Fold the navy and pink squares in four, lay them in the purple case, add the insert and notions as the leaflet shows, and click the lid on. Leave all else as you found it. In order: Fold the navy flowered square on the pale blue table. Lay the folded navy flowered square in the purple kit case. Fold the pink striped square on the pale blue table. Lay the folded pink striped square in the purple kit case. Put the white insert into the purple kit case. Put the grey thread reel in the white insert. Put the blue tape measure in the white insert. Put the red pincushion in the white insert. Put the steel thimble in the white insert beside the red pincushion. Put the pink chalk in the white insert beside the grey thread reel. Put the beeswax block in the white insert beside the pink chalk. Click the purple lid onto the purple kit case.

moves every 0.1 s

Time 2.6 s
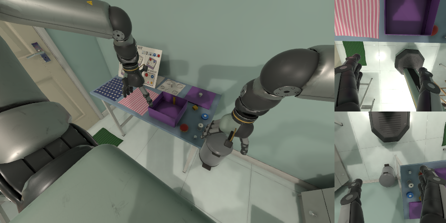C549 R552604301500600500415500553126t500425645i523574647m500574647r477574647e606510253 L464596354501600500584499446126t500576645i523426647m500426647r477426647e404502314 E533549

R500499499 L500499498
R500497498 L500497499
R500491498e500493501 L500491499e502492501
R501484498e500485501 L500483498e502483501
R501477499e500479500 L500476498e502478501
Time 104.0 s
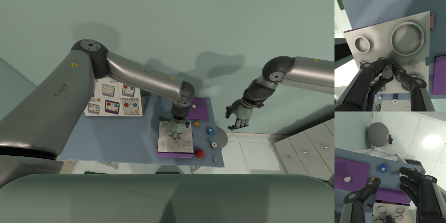C557 R581633323500600500526500403042t500470645i523529647m500529647r477529646e633539277 L511651312497600492530509595008t500510644i523501643m500484648r477502643e447548321 E500556

L500504499497501501500
L500504499
L499504499
L499503499
L499503499
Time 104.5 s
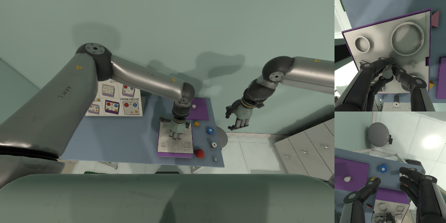C557 R581633323500600500526500403042t500470645i523529647m500529647r477529646e633539277 L512654312496599488530512594008t500510644i523501643m500484648r477502643e448550321 E500556

L499504499
L499503499t500492497m500519492
hold
hold
hold
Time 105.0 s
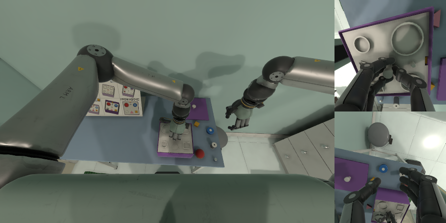C557 R581633323500600500526500403042t500470645i523529647m500529647r477529646e633539277 L512655312496599489530512594008t500511644i523501643m500485648r477502643e448551321 E500556

L499507499
L499515499
L499518499
L499516499
L499510499
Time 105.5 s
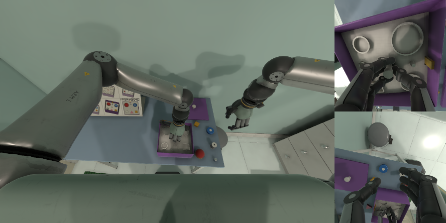C557 R581633323500600500526500403042t500470645i523529647m500529647r477529646e633539277 L512662312496599488530512594008t500511645i523501643m500485648r477502643e450556321 E500556

hold
hold
hold
L499500499
L499502499
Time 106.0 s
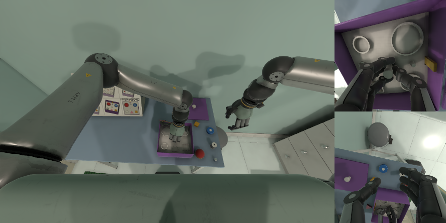C557 R581633323500600500526500403042t500470645i523529647m500529647r477529646e633539277 L512664312496599488530512594008t500511644i523501643m500485648r477502643e450556321 E500556

L499504499
L499504499
L499504499
L499505499
L499498499
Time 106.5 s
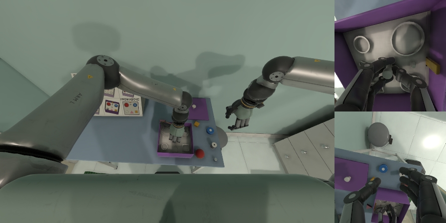C557 R581633323500600500526500403042t500470645i523529647m500529647r477529646e633539277 L512666312496599489530512594008t500510644i523501643m500485648r477502643e450558321 E500556

hold
hold
hold
L499499499
hold
Lt500493497m500514494
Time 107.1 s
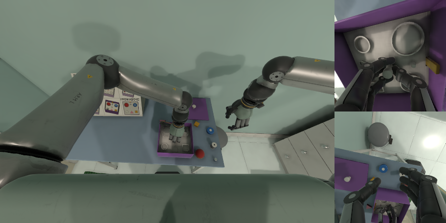C557 R581633323500600500526500404042t500470645i523529647m500529647r477529646e633539277 L512665312496599489530512594008t500511644i523501643m500485648r477502643e450558320 E500556

L499499499500501500500t500498499m500505498
L499498499500502500500t500501500m500499500
Li500499500r500499500
Lt500501500i500498500r500498500
Lt500501500m500500499
Lt500503499i500496500m500497499r500496500
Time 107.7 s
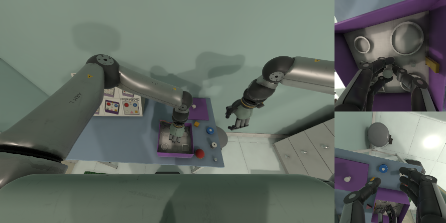C557 R581633323500600500526500403042t500470645i523529647m500529647r477529646e633539277 L512665312496599489532512594012t500513645i523500643m500483648r477501643e450557320 E500556

Lt500508500i500489502m500494499r500489502
Lt500510500i500483502m500492499r500482502
Lt500511501i500482503m500492500r500481503
Lt500507501i500487502m500496500r500486502
Lt500503500i500492501m500499500
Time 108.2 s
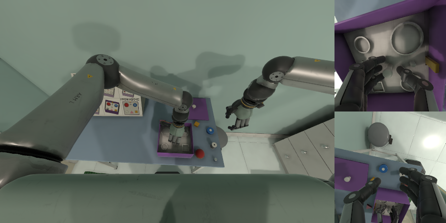C557 R581633323500600500526500403042t500470645i523529647m500529647r477529646e633539277 L512665312496599489532512594032t500524645i523480646m500474647r477480646e450557320 E500556

Lm500502500
Lt500501500m500503500r500498500
L500500499
hold
hold
hold
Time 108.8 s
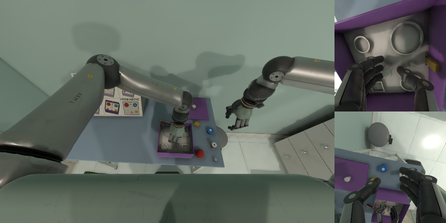C557 R581633323500600500526500403042t500470645i523529647m500529647r477529646e633539277 L512665312496599489532512594029t500524645i523477646m500477647r477477647e451557320 E500556

R494499491500486500500 L499484499
R489498484500472500500 L499468499
R487498480500466500500 L499458499
R487500480500467500500 L496458499t500502500i500498500m500498500r500498500
R488507482500469500500e499500502 L484462501500500499500t500506500i500494500m500495500r500495500e482467500
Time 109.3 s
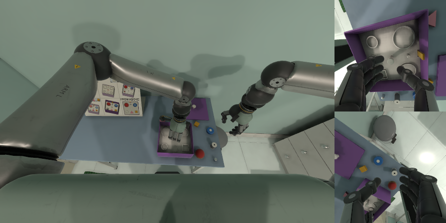C557 R577633316501600500566500425042t500470645i523529647m500529647r477529646e633540277 L511649312496599489532512594030t500525645i523477646m500477647r477477647e447548321 E500556

R489516484500471500500 L470470503501499499500t500509500i500491500m500491500r500491500e472466498
R490528486500474500500 L456483504501498499500t500508500i500492500m500492500r500492500e459476497
R491537487500478500500 L448495504501498499500t500506500r500494500
R492542488500479501500 L444500505502498499500i500497500
R492542488500479501500 L446500504502498500500
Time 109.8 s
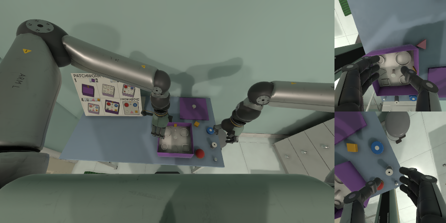C557 R572647309500600500592500460042t500470645i523529647m500529647r477529646e632545281 L492641314498600491530509595048t500533645i523468646m500468647r477468647e424537319 E500556

R493540487500480500500 L446500504502498500500
R495535488500483500500 L446499504502498500500
R496520493500490500500e497516504 L445500504502498500500
R498506497 L445500505502498500500
L446500505502498499500
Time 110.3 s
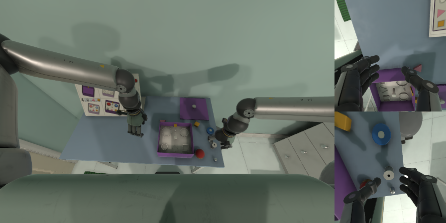C557 R570664305500600500599500487042t500470645i523529647m500529647r477529646e630554284 L463642317499600495526505596049t500534645i523467646m500467647r477467647e396536308 E500556

L445500505502497499500
L446500504502498500500
L446499505502498500500
L449499505502498500500
L455500504502498500500
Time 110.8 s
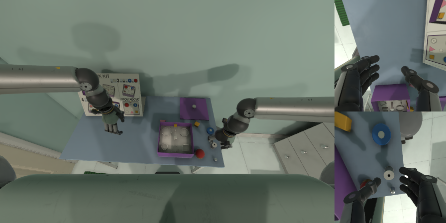C557 R570664305500600500599500487042t500470645i523529647m500529647r477529646e630554284 L434642321501600499522501597049t500534645i523467646m500467647r477467647e373539288 E500556

L472500502
hold
hold
hold
hold
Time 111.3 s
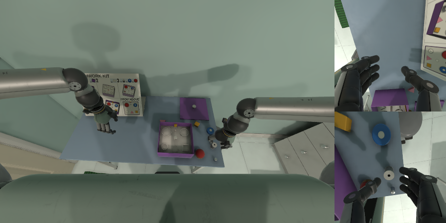C557 R570664305500600500599500487042t500470645i523529647m500529647r477529646e630554284 L424642322501600500521500598049t500534645i523467646m500467647r477467647e369540283 E500556

hold
hold
hold
L501499499
hold
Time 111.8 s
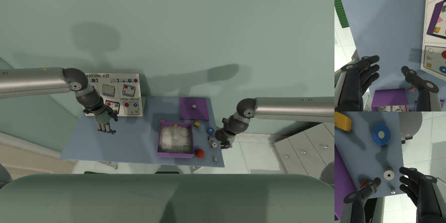C557 R570664305500600500599500487042t500470645i523529647m500529647r477529646e630554284 L424642322501600500521500598049t500534645i523467646m500467647r477467647e369540283 E500556

hold
hold
R498508499500499500500
R497516498
R498519498
R499517499t500502500i500498500m500498500r500499500
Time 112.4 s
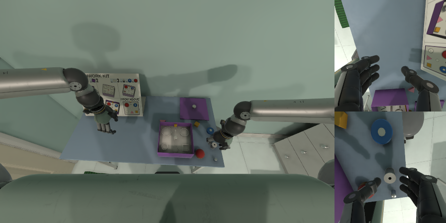C557 R569670305500600500599500487042t500470645i523529647m500529647r477529646e629557286 L424642322501600500521500598049t500534645i523467646m500467647r477467647e369540283 E500556

R500511499t500505500i500495500m500495500r500495500
R500505500t500508500i500492500m500492500r500492500
R500501499t500511500i500490500m500490500r500489500e502504498
Rt500503500i500499500m500499500r500499500
Rt500506498i500498499m500497499r500498499
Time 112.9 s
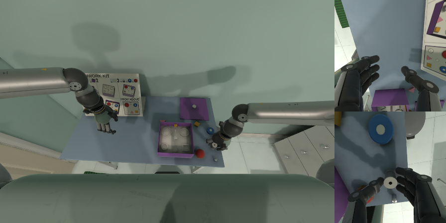C557 R569673305500600500599500487027t500477645i523520647m500522647r477520647e628560286 L424642322501600500521500598049t500534645i523467646m500467647r477467647e369540283 E500556

Rt500508497i500497499m500495498r500498499
Rm500494498
Rt500507498i500496499m500492498r500497499
Rm500491498r500497499
hold
Ri500499500m500490498
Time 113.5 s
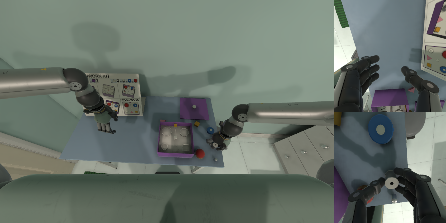C557 R569673305500600500599500487025t500480644i523517645m500523647r477517645e628560286 L424642322501600500521500598049t500534645i523467646m500467647r477467647e369540283 E500556

Ri500499500r500499500
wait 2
R487488499501495500500
R474476498501490500500
R465469498500486500500
R462467498499485500500
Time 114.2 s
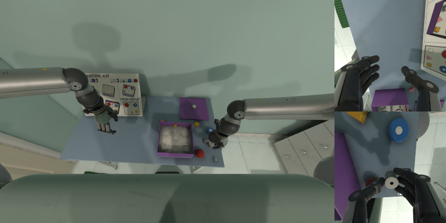C557 R562667304500600501600500497025t500480644i523516645m500523647r477516645e624557292 L424642322501600500521500598049t500534645i523467646m500467647r477467647e369540283 E500556

R461465498500484499500
R461465498500484500500e466479531
R460464498500484500500e463476530
R461468497500484500500e460471527
R458478497500483500500e452472527 Le502497502
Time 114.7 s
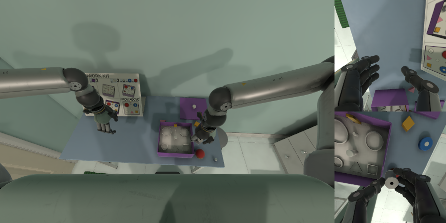C557 R538646303500600501595500530025t500480644i523516645m500523647r477516645e605544308 L424642322501600500521500598049t500534645i523467646m500467647r477467647e369539283 E500556

R455490498499482500500e448483526
R455502498499482500500
R458510497500483500500
R461512497500484501500
R461512497500484501500i500499500m500489497
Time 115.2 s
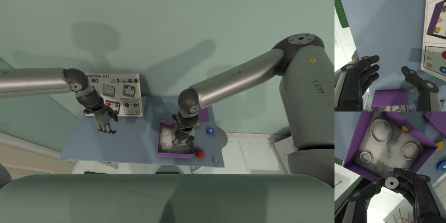C557 R517647301501600500582499557025t500480644i523516645m500523647r477516645e578544320 L424643321501600500521500598049t500534645i523467646m500467647r477467647e370539283 E500556

R461512497500484500500
R462511498500484500500
R468511498500486501500
R477511499501490501500
R488512499501494501500
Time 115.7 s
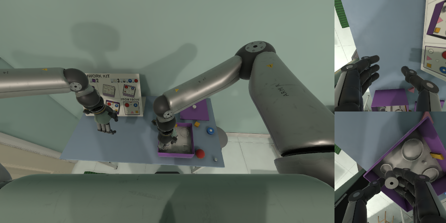C557 R496654300501600500562500579025t500480644i523515645m500523647r477516645e558549322 L425643322501600500521500598049t500534645i523467646m500467647r477467647e370539283 E500556

R497511499500498500500
R501507499
hold
hold
hold
hold
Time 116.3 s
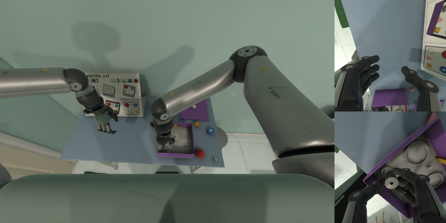C557 R495658300501600500560500580025t500480644i523515645m500523647r477516645e556552322 L424642322501600500521500598049t500534645i523467646m500467647r477467647e370539283 E500556

R501499499
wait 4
R502500499
hold
hold
hold
R500500498
R499501497501500500500
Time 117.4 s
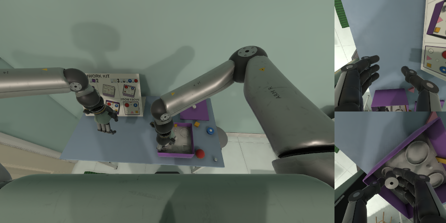C557 R495658300501600500561500580025t500480644i523515645m500523647r477516645e556552322 L424642322501600500521500598049t500534645i523467646m500467647r477467647e370539283 E500556

R498502496502500499500
R498503496
R498503497501499499500t500506499m500488496r500499500
R499504497501499499500
R500504498501500499500
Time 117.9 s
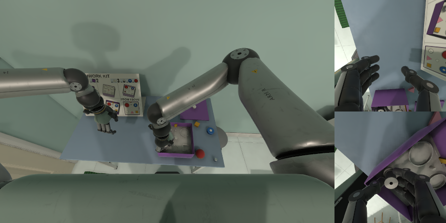C557 R494660299503600502560496580025t500479645i523515645m500522647r477515645e552553322 L424642322501600500521500598049t500534645i523467646m500467647r477467647e370539283 E500556

R501505499
R501505499
R501505498
R501503499
R501501499
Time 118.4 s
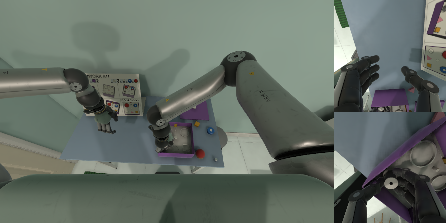C557 R494663299503600503560496580025t500479645i523515645m500522647r477515645e551555322 L425642322501600500521500598049t500534645i523467646m500467647r477467647e370539283 E500556

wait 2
R501500499500501500500t500504499m500494498
R501500499500502500500t500499500m500499500
Ri500501500m500501500r500501500
Rt500499500
Rt500499500i500502500m500501500r500502500
Rt500498500i500502500m500501500r500502500
Rt500495500i500505500m500504500r500505500
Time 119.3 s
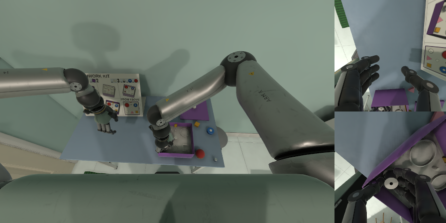C557 R494663299503600502562496579029t500478645i523516645m500524647r477517645e551555322 L425642322501600500521500598049t500534645i523467646m500467647r477467647e370539283 E500556

Rt500496500i500504500r500504500
Ri500505501m500502500r500505501
Ri500505501m500499500r500504501
R500497499i500504501m500498500r500504501
R501484499i500503501
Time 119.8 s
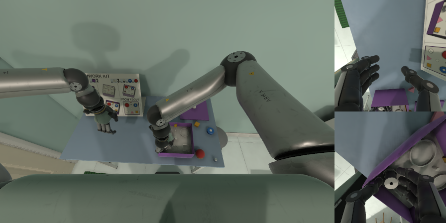C557 R494662299503600502562496579035t500474645i523523646m500526647r477523646e551555322 L424642322501600500521500598049t500534645i523467646m500467647r477467647e370539283 E500556

R503471500500502500500t500498500i500503501m500500499r500503501
R512471503500509500500t500495500i500506501m500504500r500506501e517479501
R522478507500517501500t500492500i500509500m500508500r500509501e528482500
R532487512500525501500t500489500i500511500m500511500r500511500e539490499
R539495515500530501500t500490500i500509500m500509500r500509500e546498497
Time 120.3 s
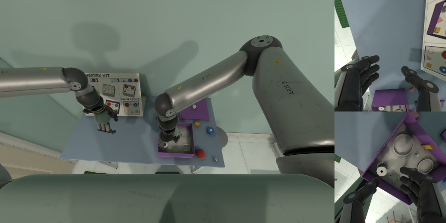C557 R502650302503600502578497562048t500467645i523532647m500532647r477532647e563545322 L425642322501600500521500598049t500534645i523467646m500467647r477467647e370538283 E500556

R542500514500532500500
R542500514500533500500
R541500514500533500500
R541500515500533501500
R541500515500532501500
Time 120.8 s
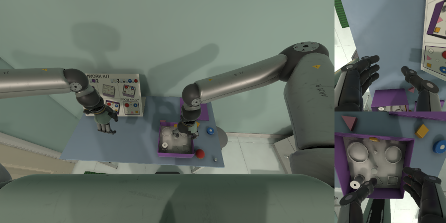C557 R522651310502600500599498511059t500460645i523537647m500537647r477537647e589547317 L424643321501600500521500598049t500534645i523467646m500467647r477467647e370539283 E500556

R541500515500532500500
R542499515501533500500
R542500515501533500500
R540502514501532500500
R539505514500532500500
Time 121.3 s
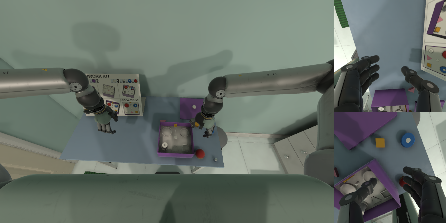C557 R546651320501600499584499446060t500460645i523537647m500538647r477537647e611549305 L424643322501600500521500598049t500534645i523467646m500467647r477467647e369539283 E500556

R536510513500530500500e524504481
R535516513501528500500
R533523512501525500500
R530527511501523500500
R527528509501521500500
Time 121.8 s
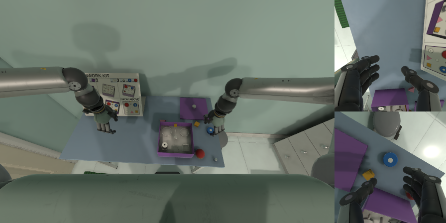C557 R564660328500600499547500412060t500460645i523537647m500538647r477537647e621553296 L424642322501600500521500598049t500534645i523467646m500467647r477467647e369538283 E500556

R523524508501518500500
R514515504501511500500
hold
hold
hold
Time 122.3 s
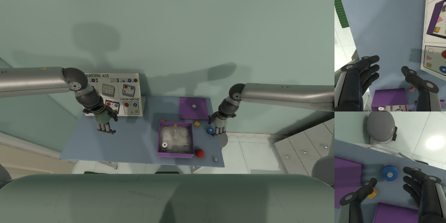C557 R570668330499600500531501405060t500460645i523537647m500538647r477537647e623557293 L424642322501600500521500598049t500534645i523467646m500467647r477467647e369538283 E500556

hold
hold
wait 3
R499499499
hold
hold
